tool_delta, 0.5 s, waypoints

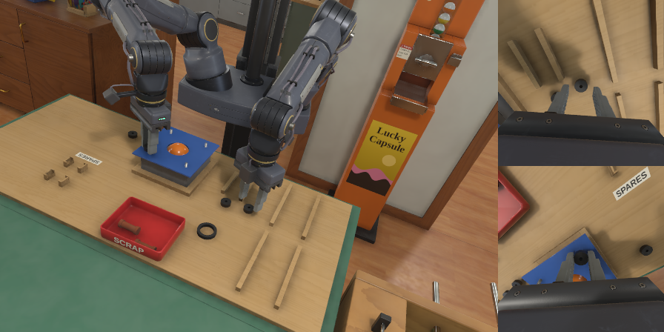R -146 542 759, 0 100 0, -62 0 79, 23. L 113 582 659, 0 100 0, 68 0 -73, 41. Base. Camera 634, 11 59 80, 98 -18 0

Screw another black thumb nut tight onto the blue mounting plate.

R500500501500500633477 L500500500 B500500500
